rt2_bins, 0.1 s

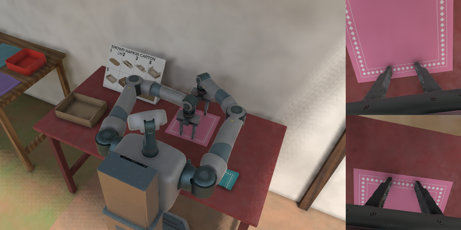R 720 17 814, 0 0 -100, 3 -100 0, 62. L 500 9 814, 0 0 -100, 4 -100 0, 63. Base. Camera -619 -412 2158, 64 30 -70, 44 -90 2

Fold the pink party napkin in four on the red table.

0 128 128 127 128 128 128 131 128 128 127 128 128 128 130 128 128 128
